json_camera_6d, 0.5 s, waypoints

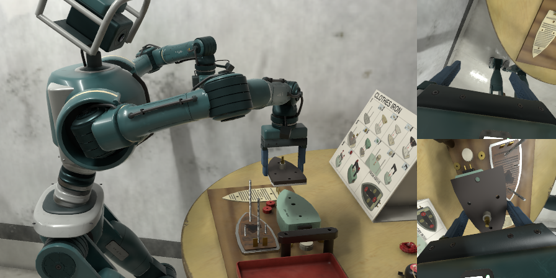R 197 81 1260, 3 94 34, -99 6 -9, 84. L -5 -102 1602, 3 94 35, 10 35 -93, 110. Base. Camera 1467, -4 -94 -35
{"right": {"position": [0.197, 0.081, 1.260], "rotation": [0.108, 0.332, -0.937, -0.994, 0.061, -0.093], "gripper": 0.084}, "left": {"position": [-0.005, -0.102, 1.602], "rotation": [0.994, -0.067, 0.085, 0.103, 0.348, -0.932], "gripper": 0.110}, "base": [0.000, 0.000, 0.000]}

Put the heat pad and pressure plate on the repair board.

{"right": {"position": [0.236, 0.131, 1.302], "rotation": [0.108, 0.332, -0.937, -0.994, 0.067, -0.090], "gripper": 0.074}, "left": {"position": [-0.006, -0.102, 1.602], "rotation": [0.994, -0.067, 0.085, 0.103, 0.347, -0.932], "gripper": 0.110}, "base": [0.000, 0.000, 0.000]}
